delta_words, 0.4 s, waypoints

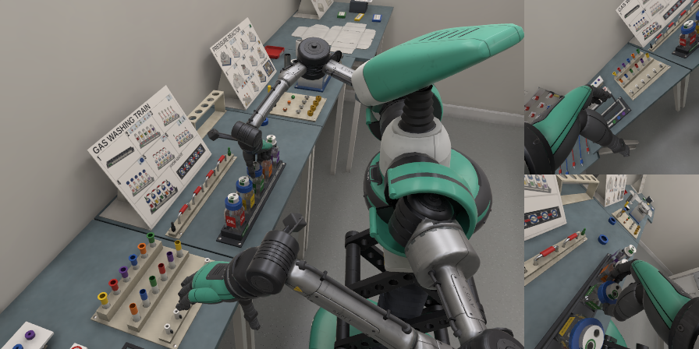R -39 782 1030, 1 100 0, 23 0 97, 40, tips 10 19 124, 25 73 125, 6 76 125, -10 42 56, -22 42 51. L -74 609 415, 1 100 0, 86 -1 -50, 96, tips 15 12 123, 21 -106 124, 4 -106 125, -13 -107 122, -28 -104 102. Base. Camera 908, -1 62 79, 100 2 0

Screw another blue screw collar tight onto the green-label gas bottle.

R right 0 cw 1 open 5t500497500i500503500m500503500r500500500l501499501 L right 0 B500500500
